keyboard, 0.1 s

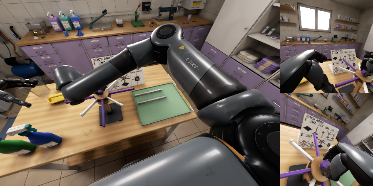R -230 432 360, -1 100 1, 40 0 92, 22, tips 16 28 123, 25 67 125, 6 66 124, -13 42 57. L -480 338 269, 63 72 30, 27 15 -95, 96, tips 17 13 122, 29 -106 123, 6 -107 125, -18 -107 121. Base. Head -20 52. Camera 716, 0 78 62, 100 0 0

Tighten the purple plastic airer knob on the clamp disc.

R> d1 r1 x15
